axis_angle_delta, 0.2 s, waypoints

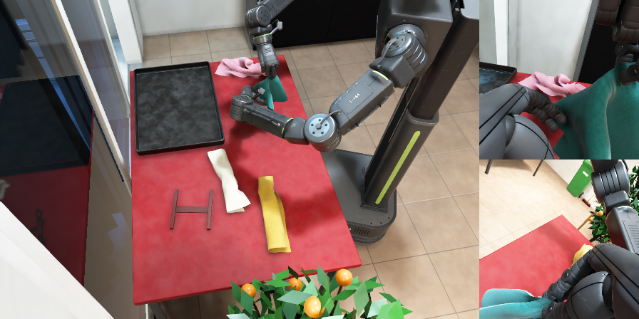R 449 105 217, -8 3 -100, -53 85 7, 0, tips 12 29 106, 20 40 105, 7 43 107, -9 36 47, -18 35 43. L 483 136 132, -55 -53 -64, -70 72 0, 44, tips 13 -11 105, 20 -68 106, 5 -68 105, -8 -33 55, -18 -33 50. Base. Camera 330 1171 1161, 13 -58 -81, -97 -23 1

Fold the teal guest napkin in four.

right position: 0.0 0.0 0.0; thumb: 0.2 1.8 -0.6; index: -0.1 -0.4 -0.2; middle: -0.3 -0.9 -0.5; ring: 0.0 0.0 0.0; little: 0.1 -0.1 0.1
left position: -0.4 -0.3 0.0; gripper: 6.5; thumb: 0.0 1.1 0.0; index: 0.0 -1.1 0.0; middle: 0.0 -1.1 0.0; ring: 0.0 0.0 0.0; little: 0.0 0.0 0.0
